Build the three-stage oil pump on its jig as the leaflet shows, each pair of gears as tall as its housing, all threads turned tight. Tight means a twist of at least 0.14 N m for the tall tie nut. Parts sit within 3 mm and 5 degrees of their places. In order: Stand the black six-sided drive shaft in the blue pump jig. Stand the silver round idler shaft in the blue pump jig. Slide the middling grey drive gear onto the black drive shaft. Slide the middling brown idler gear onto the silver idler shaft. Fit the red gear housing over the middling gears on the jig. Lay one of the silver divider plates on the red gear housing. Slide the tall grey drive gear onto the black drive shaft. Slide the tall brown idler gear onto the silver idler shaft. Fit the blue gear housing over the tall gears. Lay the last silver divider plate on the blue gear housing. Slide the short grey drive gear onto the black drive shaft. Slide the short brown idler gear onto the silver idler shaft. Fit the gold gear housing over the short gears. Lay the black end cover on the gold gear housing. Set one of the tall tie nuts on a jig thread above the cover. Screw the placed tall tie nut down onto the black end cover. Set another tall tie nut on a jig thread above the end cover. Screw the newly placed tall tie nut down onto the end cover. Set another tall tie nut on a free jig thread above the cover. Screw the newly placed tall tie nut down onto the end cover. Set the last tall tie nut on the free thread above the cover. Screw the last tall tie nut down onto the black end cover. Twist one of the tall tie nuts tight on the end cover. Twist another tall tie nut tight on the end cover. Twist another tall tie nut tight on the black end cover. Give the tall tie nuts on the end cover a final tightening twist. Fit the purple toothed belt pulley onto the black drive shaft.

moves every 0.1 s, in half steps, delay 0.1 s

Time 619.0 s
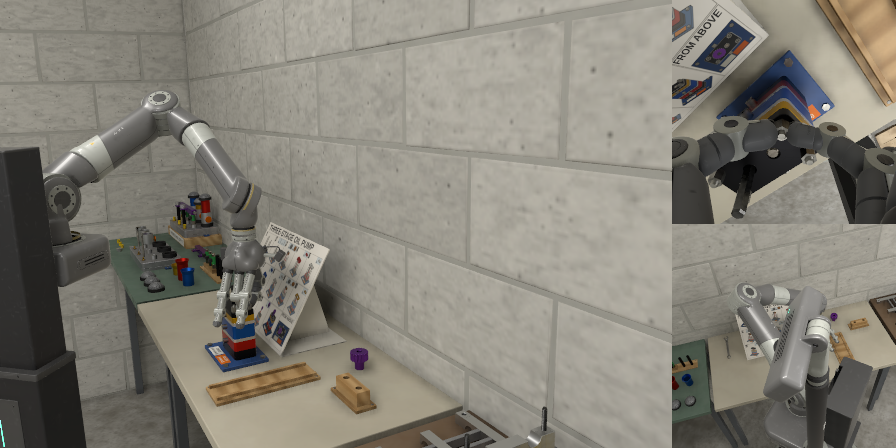C512 R444624606500600500467500406007t500482657i530608669m500512659r470607671e385504666

R498500498500536500500i500492505
R498500498500534500500
R498500500500522500500
hold
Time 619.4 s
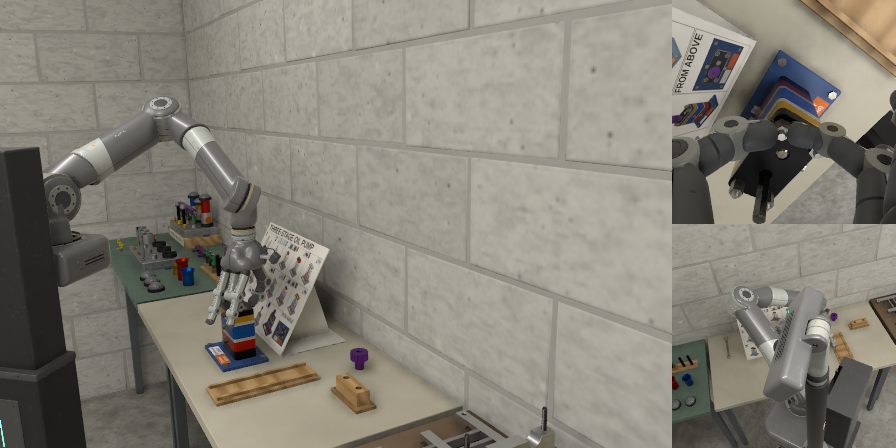C512 R444624606500600500444500417007t500483657i530600674m500512660r470603673e384508669

hold
Rt500510495i500499500m500483490r500504497
Rt500504498m500493497r500502499
Rt500499500i500501500m500501500r500501500
R500500498t500498500m500502500
Rt500497500m500503500
